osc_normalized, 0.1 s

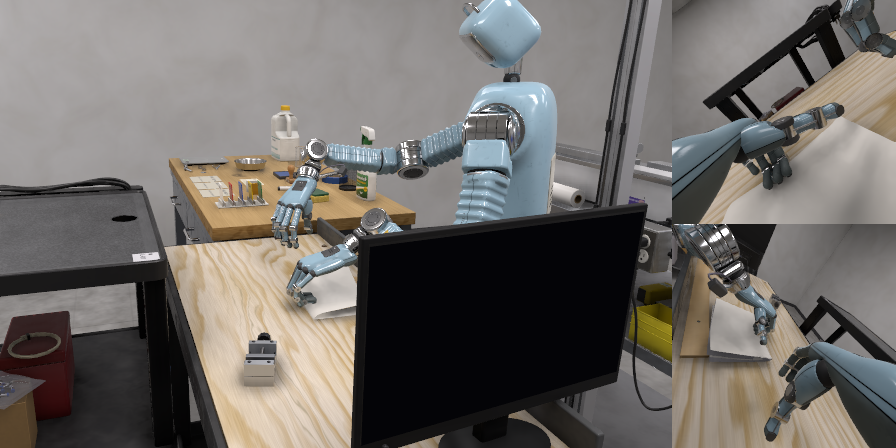R 529 51 91, -7 -14 -99, 0 99 -14, 81, tips 16 40 127, 25 137 127, 6 138 127, -11 139 122, -28 141 106. L 411 256 6, 7 -2 -100, -75 -66 -4, 4, tips 118 -58 67, 22 -78 114, 5 -79 113, -11 -77 110, -34 -114 107. Camera -169 1415 562, 39 -88 -27, -91 -41 3

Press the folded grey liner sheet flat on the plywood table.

[0.000, 0.000, 0.000, 0.000, 0.000, 0.000, -0.51, 0.000, 0.000, 0.000, 0.000, 0.000, 0.000, 0.000, 0.000, 0.000, 0.000, 0.000, 0.000, 0.000, 0.000, 0.000, 0.003, 0.000, -0.007, 0.000, 0.000, 0.000, 0.91, 0.000, 0.011, 0.000, 0.000, 0.000, 0.000, 0.000, 0.000, 0.000, 0.000, 0.000, 0.000, 0.000, 0.000, 0.000]
